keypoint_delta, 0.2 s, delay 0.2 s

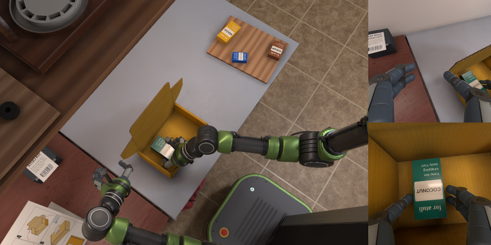R -49 1219 283, -38 88 28, 58 0 81, 65, tips 0 -42 145, 12 40 147, -12 41 146. L -240 1067 191, -31 69 66, 90 -1 44, 55, tips 0 37 145, 12 -36 147, -12 -36 146. Base. Camera 1994, 0 95 31, 100 0 0

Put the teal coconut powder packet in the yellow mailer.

R500472501498499495503500502t500500500i500500500m500504500 L500500500504500502496500498t500500500i500500500m500500501 B500500500
